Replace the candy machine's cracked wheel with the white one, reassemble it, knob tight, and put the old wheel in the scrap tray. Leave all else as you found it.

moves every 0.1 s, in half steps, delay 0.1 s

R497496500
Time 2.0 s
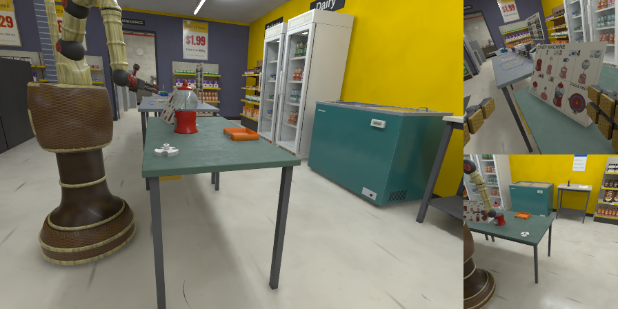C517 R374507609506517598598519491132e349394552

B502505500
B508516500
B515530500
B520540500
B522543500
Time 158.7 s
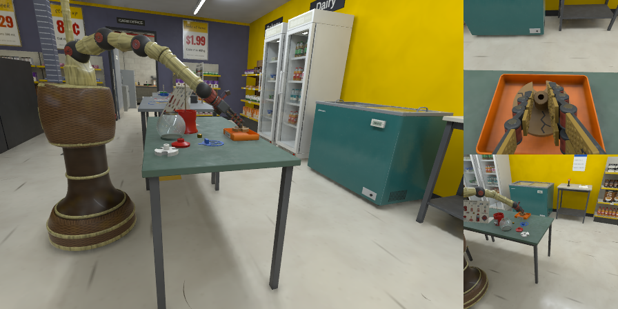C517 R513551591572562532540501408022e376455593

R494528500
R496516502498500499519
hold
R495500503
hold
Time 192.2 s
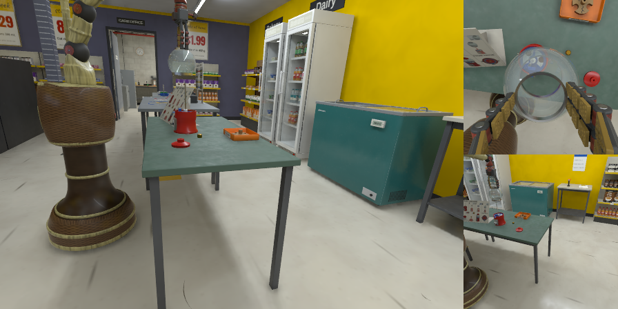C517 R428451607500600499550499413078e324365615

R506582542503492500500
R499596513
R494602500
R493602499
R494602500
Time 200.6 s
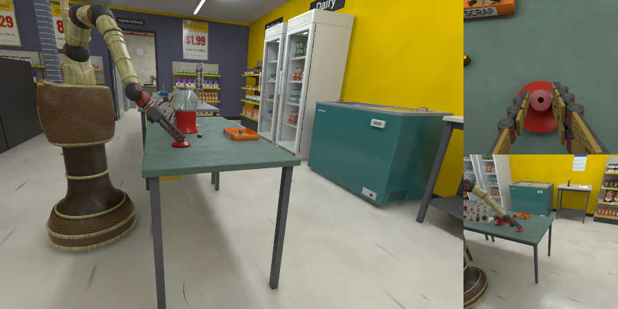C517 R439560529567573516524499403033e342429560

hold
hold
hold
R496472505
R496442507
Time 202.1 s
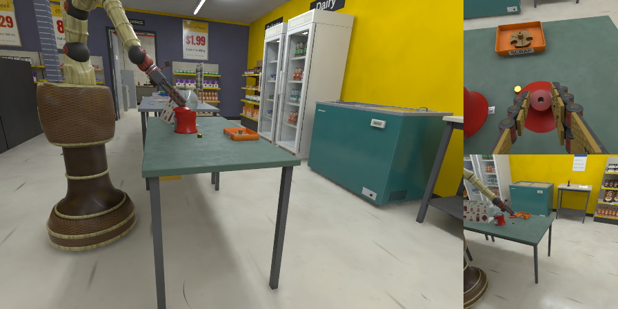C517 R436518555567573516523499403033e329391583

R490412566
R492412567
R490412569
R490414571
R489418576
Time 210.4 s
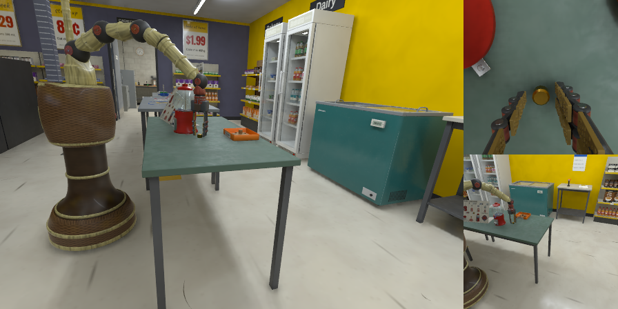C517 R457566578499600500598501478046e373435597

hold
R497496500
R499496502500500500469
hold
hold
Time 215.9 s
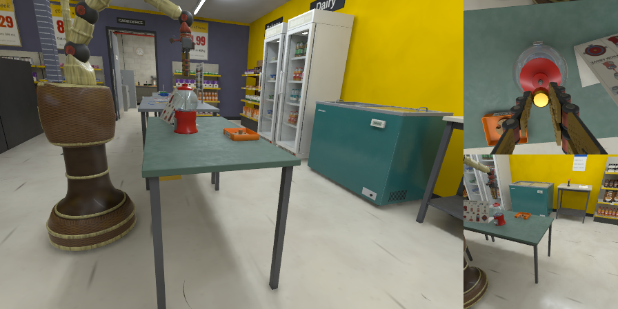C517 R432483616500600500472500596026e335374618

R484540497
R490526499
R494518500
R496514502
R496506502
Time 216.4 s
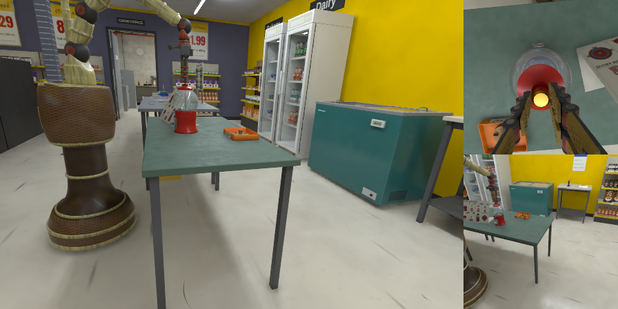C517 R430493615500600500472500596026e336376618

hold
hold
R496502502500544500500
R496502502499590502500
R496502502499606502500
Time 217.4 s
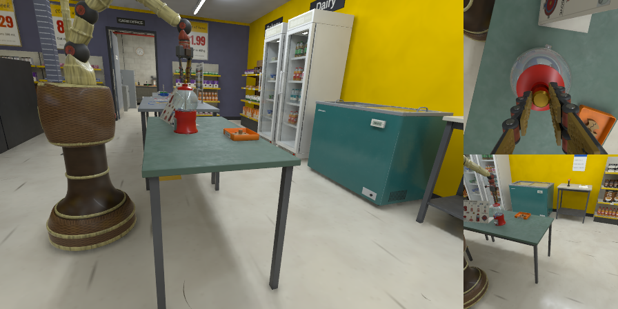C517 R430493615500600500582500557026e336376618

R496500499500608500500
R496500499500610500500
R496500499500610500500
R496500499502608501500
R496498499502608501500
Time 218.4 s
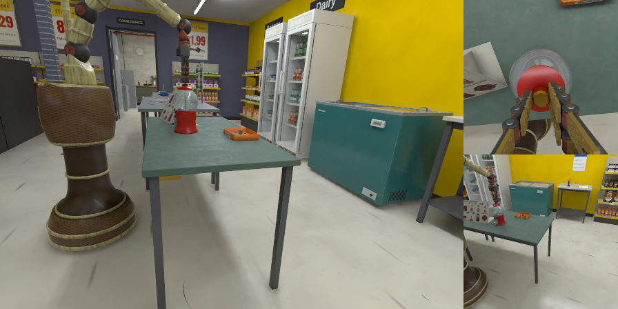C517 R430493615501600500520500402026e336376618

R496498499499504502500
hold
hold
hold
hold
hold
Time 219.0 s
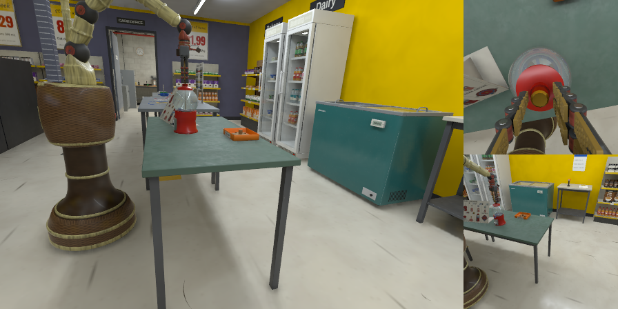C517 R430493615500600500516500401039e336377618

R496496502501454498500
R496496502501406498500
R497496500500390500500
R497496500500390500500
R497496500500390500500
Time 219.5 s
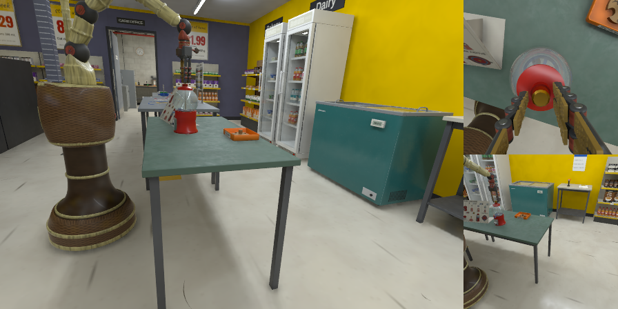C517 R430493615500600500573500432039e336376618

R497496500500390500500
R496496502500390500500
R496498502501390498500
R496496502501390498500
R497496500500390500500
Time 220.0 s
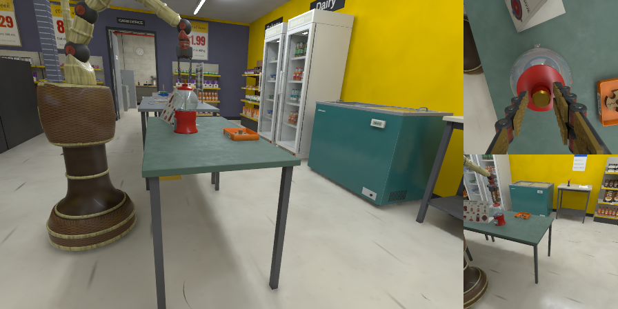C517 R430493615500600500596500529039e336377618

R499496502498390499500
R499498502500390500500
R496496502500390500500
R497496500500392500500
R497496500501392498500
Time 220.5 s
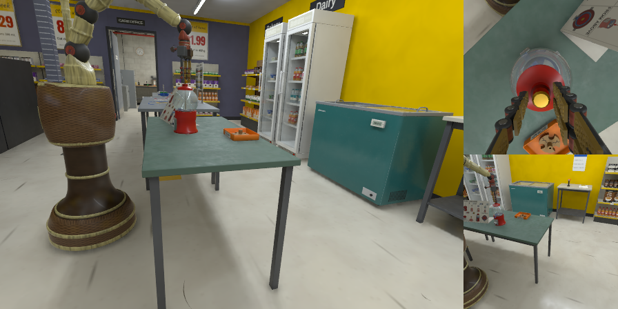C517 R430493615500600500523500597039e336377618

R497496500501390498500
R497496500498390499500
R496496502498390499500
R497496503500390500500
R497496500500390500500
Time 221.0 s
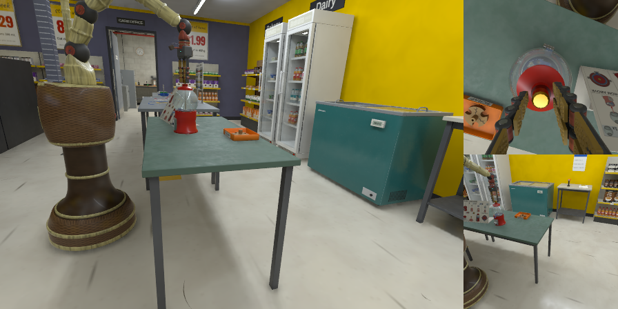C517 R430493615500600500427500569039e336377618

R497498500501390498500
R496498502501390498500
R496496502498390499500
R499494502498390499500
R499496502500390500500
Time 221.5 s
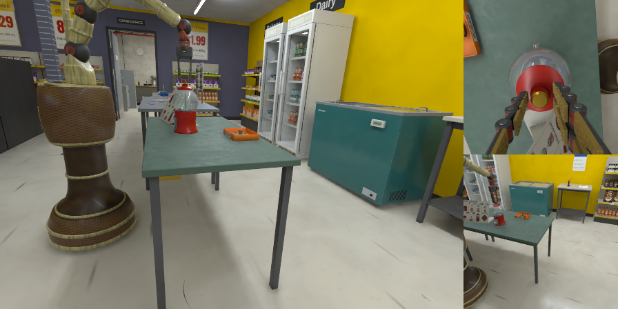C517 R430493615500600500404500471039e336377618

R497496500500390500500
R497496500501390498500
R496496502501398498500
R496496502500438500500
R496496502500478500500
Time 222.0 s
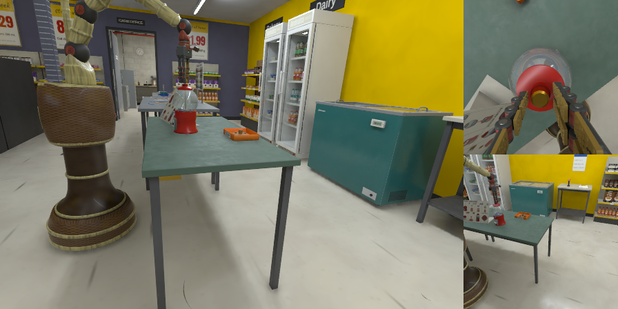C517 R430493615500600500470500405039e336377618

hold
R497496500500500500476
hold
hold
hold
hold
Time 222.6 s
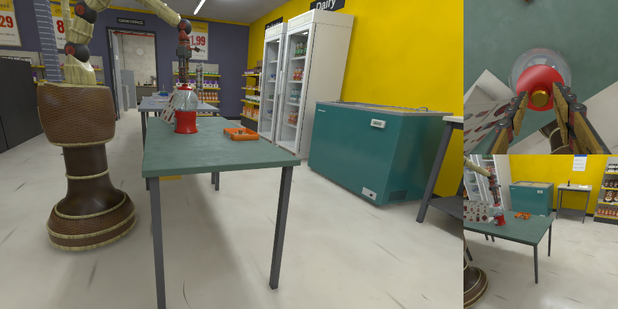C517 R430493615500600500474500403038e336377618

hold
hold
hold
hold
hold
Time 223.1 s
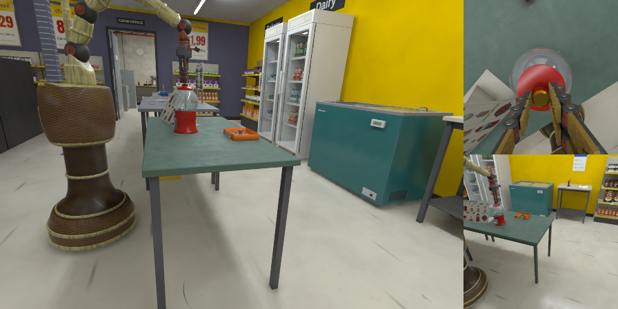C517 R430493615500600500474500403026e336377618

hold
hold
R496496499500546500500
R496496499500594500500
R496496499499610502500
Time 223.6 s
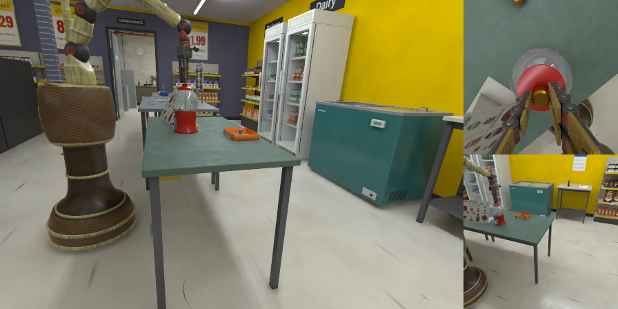C517 R430493615500600501452500412026e336377618

R496496499499610502500
R496496499499612502500
R496496499499612502500
R496496499499612502500
R496496499499612502500
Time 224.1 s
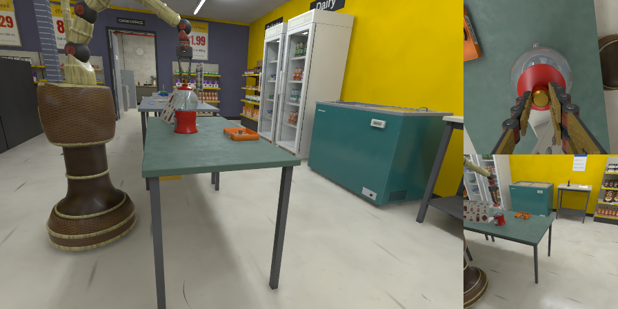C517 R430493615501600500400501497026e336377618

R494496498500612503500
R494496498500612503500
R493496499500610503500
R494496500500610503500
R494496500500612503500
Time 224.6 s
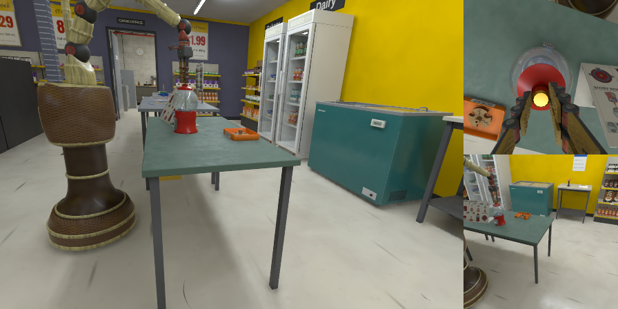C517 R430493615501600500447501585026e335377618

R494496500502612501500
R494496500502612501500
R494496500502612501500
R494496500502612501500
R494496500502612501500
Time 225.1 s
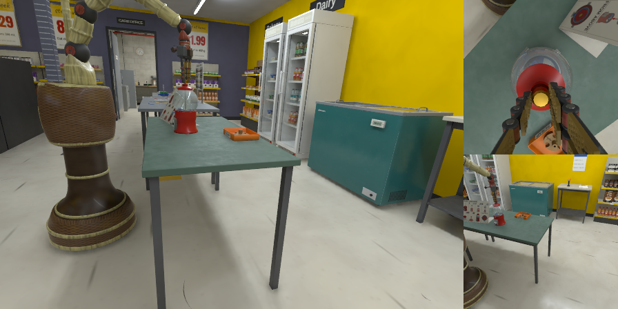C517 R430493615500600499547501588026e336377618

R494496500503612500500
R494496500501612498500
R496496502500612500500
R496496502500612500500
R496496502500610500500
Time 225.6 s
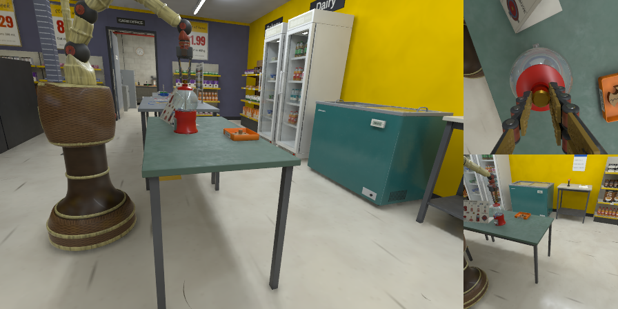C517 R430494615500600500600500502026e336377618

R496496502500610500500
R496496502500610500500
R497496500500610500500
R497496500500610500500
R497496500500602500513
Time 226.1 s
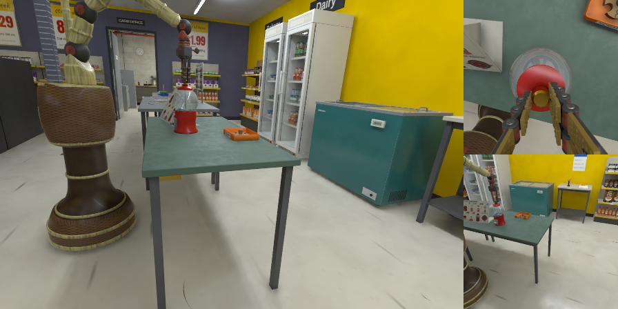C517 R430494615500600500552500415026e336377618

R497496500500564500500
hold
R497496500500504500500
hold
hold
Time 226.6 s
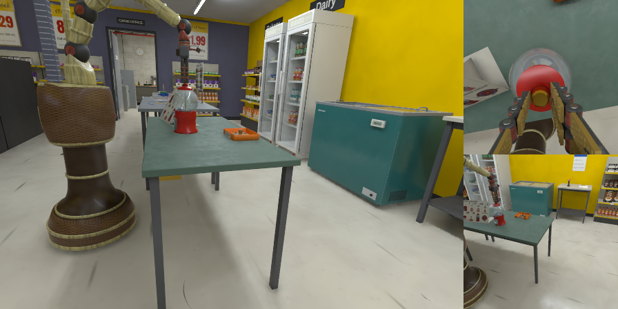C517 R430493615500600500515500401036e336377618

hold
hold
hold
R497496500500452500500
R497496500500406500500
R496496502500392500500
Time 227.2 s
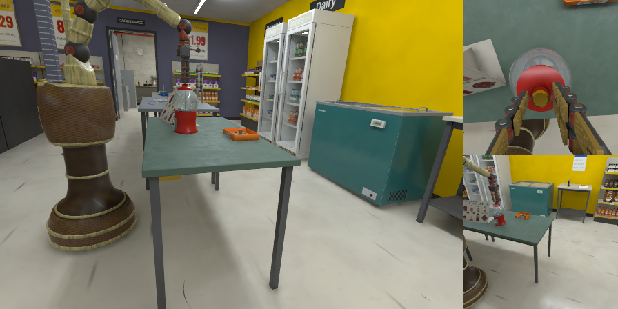C517 R430494615500600500539500408039e336377618

R496496502500390500500
R496496502501390498500
R497496500501390498500
R497496500500390500500
R497498500500390500500
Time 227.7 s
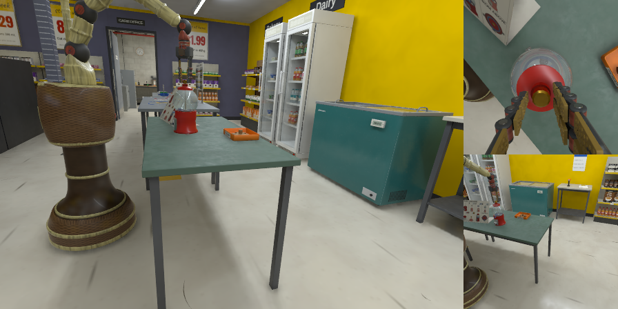C517 R430493615500600500599500487039e336377618

R496498502500390500500
R497496500501390498500
R497496500501390498500
R497496500498390499500
R496496502498390499500
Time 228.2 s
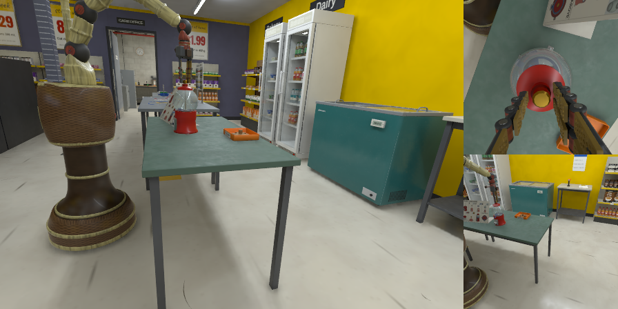C517 R430494615500600500560500580039e336377618

R497496503500390500500
R497496500500390500500
R497496500500390500500
R497496500501390498500
R496498502501390498500
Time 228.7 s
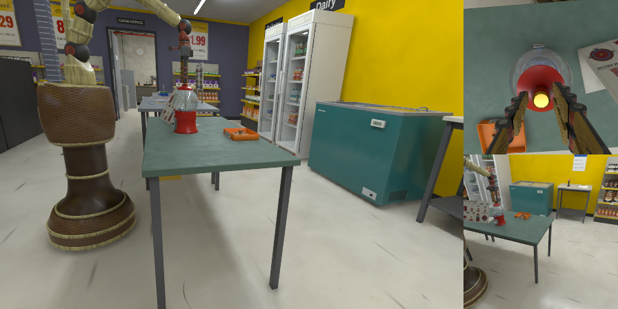C517 R430494615500600500461500592039e336377618

R496496502500390500500
R499496502498390499500
R499496502500390497500
R496496502500392500500
R497496500500392500500
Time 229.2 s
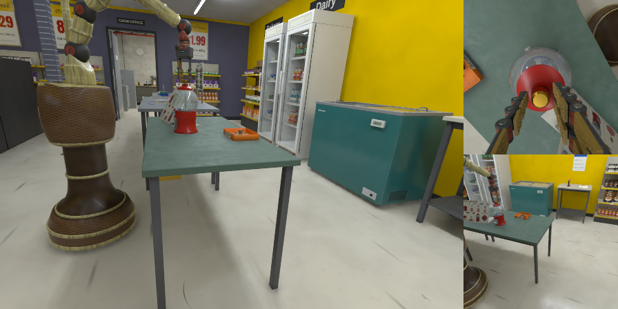C517 R430494615500600500401500512039e336377618

R497496500501390498500
R497496500501390498500
R496496502498390499500
R496496502498390499500
R497496503500398500500
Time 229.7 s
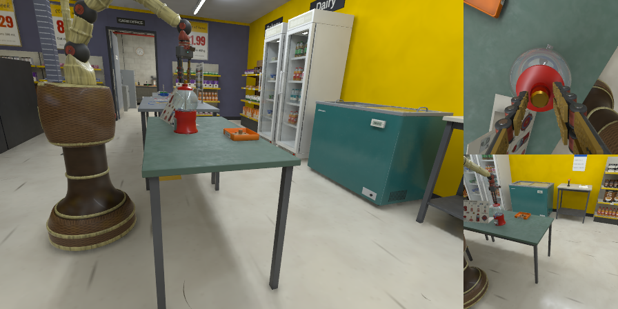C517 R430494615500600500439500420039e336377618

R499496502500436500500
hold
hold
R496496502501500498476
Re514498499
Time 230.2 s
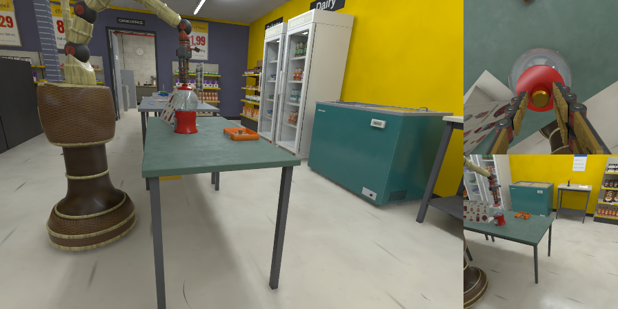C517 R430494615500600500474500403039e336377618

hold
R497498500
hold
hold
hold
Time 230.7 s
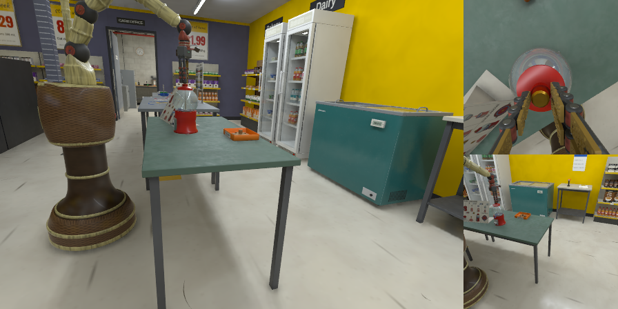C517 R430494615500600500474500403028e336377618

hold
hold
hold
hold
hold
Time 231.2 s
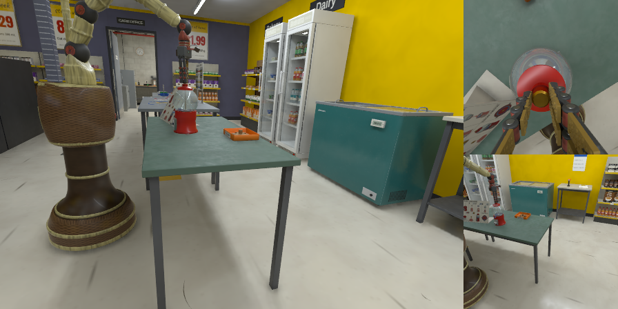C517 R430494615500600500474500403026e336377618

R496496499499546502500
R496496499499594502500
R496496499499610502500
R496496499499610502500
R496496499499612502500
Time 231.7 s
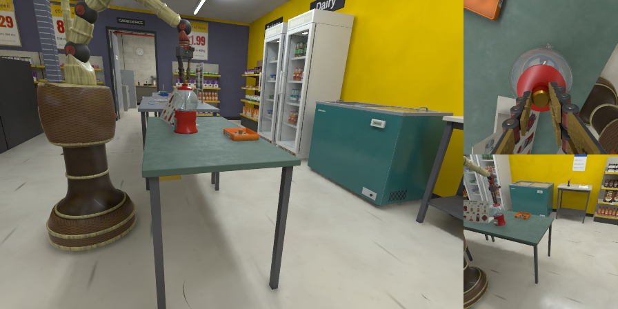C517 R430494615500600500421500439026e336377618

R496496499499612502500
R496496499500612503500
R496496499500612503500
R496496499499612502500
R494496500499610502500
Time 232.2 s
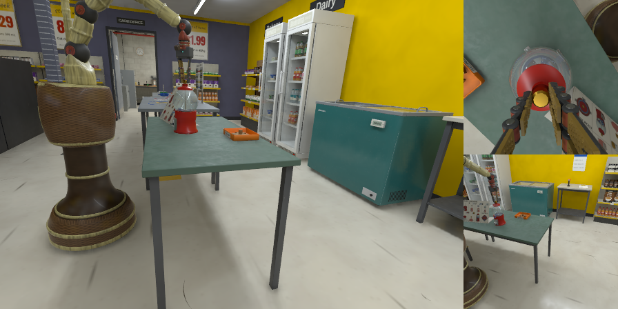C517 R430494615501600500408501538026e336377618

R494496500500610503500
R494496500500612503500
R494496500502612501500
R494496500502612501500
R494496500502612501500
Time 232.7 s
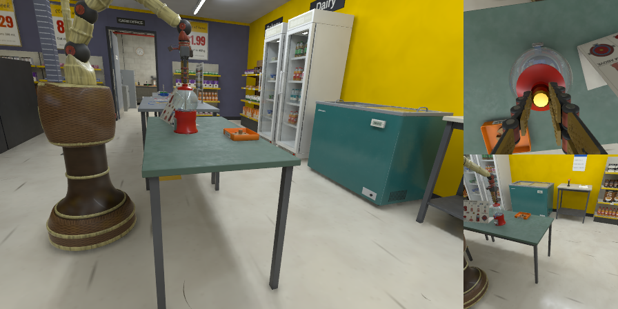C517 R430494615501600500486500599026e336377618

R494496500502612501500
R494496500502612501500
R494496500502612501500
R494496500502612501500
R494496500502612501500
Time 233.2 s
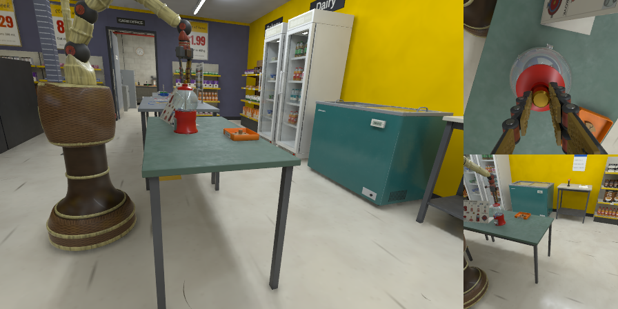C517 R430494615500600500579500561026e336377618

R494496500502610501500
R496496502500610500500
R496496502500612500500
R496496502500612500500
R496496502500612500500
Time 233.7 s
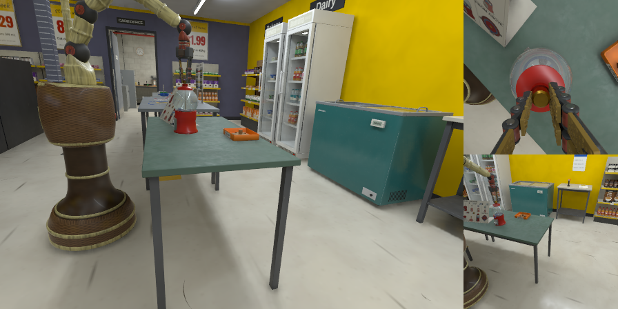C517 R430494615500600500593500462026e336377618

R497496500500612500500
R497496500500610500500
R497496500502602501513
R497496500502564501500
hold
